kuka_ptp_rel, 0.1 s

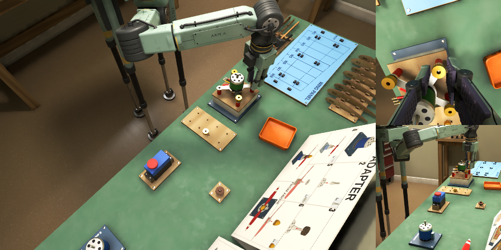R joints 40 113 -79 97 114 -97 152, 701 108 967, 0 0 -100, 100 -3 0, 25. Torso joints 591. Camera 1095 -364 1648, -47 24 -85, 56 83 -8

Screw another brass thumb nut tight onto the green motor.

PTP_REL {A1 -0.50, A2 -1.74, A3 1.36, A4 -0.14, A5 -1.44, A6 -1.67, A7 -11.33}
GRIP(35.4)
